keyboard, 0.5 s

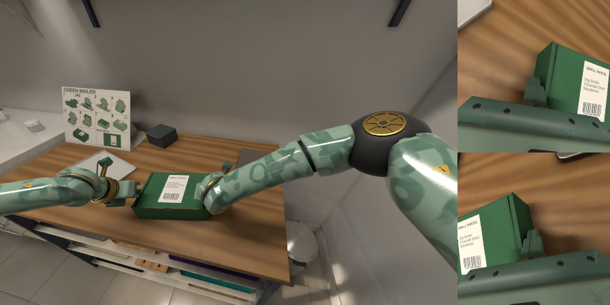R -57 456 322, -16 83 54, 98 22 -5, 0. L -313 454 333, 19 83 53, 98 -20 -4, 0. Base. Head 11 39. Camera 504, 0 63 78, 100 0 0

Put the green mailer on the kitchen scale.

R> r18 L> r17 w1
